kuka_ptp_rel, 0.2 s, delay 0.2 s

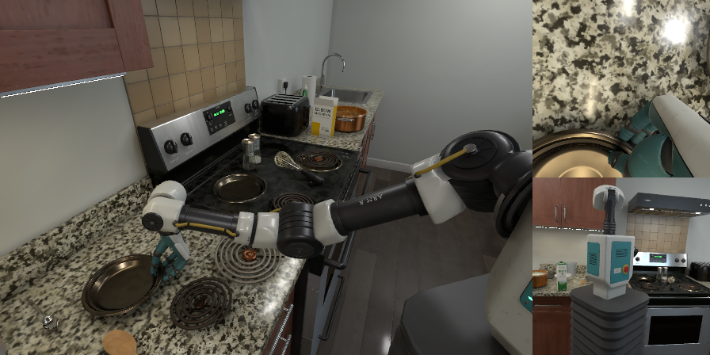R joints 45 27 55 24 -96 145, 580 -478 928, 66 25 -71, -66 -24 -71, 0, tips 15 39 124, 21 50 125, 5 49 124, -13 47 122, -28 50 110. Torso joints 406. Base. Camera 421 85 1494, -21 -85 -49, -97 25 -1

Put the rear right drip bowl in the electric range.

PTP_REL {A1 0.12, A2 0.36, A3 1.62, A4 0.31, A5 -1.67, A6 0.48}
